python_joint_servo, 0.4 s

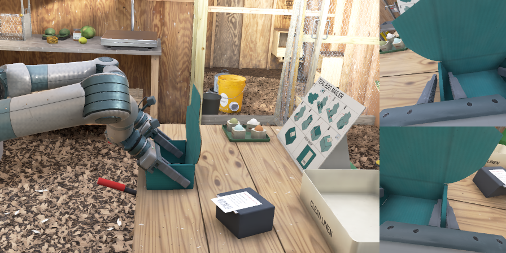R joints 112 24 -127 120 -140 71 -62, 693 -121 876, 77 -5 -64, -6 -100 0, 9. L joints 91 30 -97 118 -143 81 -88, 702 77 894, 77 -5 -64, -6 -100 1, 36. Torso joints 580. Base. Camera 443 -1368 1510, 19 92 -33, 98 -19 5
right.servo_j([1.948, 0.417, -2.220, 2.099, -2.446, 1.238, -1.081])
right.gripper.move(0.009)
left.servo_j([1.595, 0.520, -1.700, 2.055, -2.492, 1.419, -1.540])
left.gripper.move(0.036)
torso.move(0.580)
base.move(0.000, 0.000, 0.000)

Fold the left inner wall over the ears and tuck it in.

right.servo_j([1.925, 0.409, -2.229, 2.099, -2.494, 1.263, -1.049])
right.gripper.move(0.000)
left.servo_j([1.598, 0.515, -1.703, 2.047, -2.486, 1.421, -1.548])
left.gripper.move(0.024)
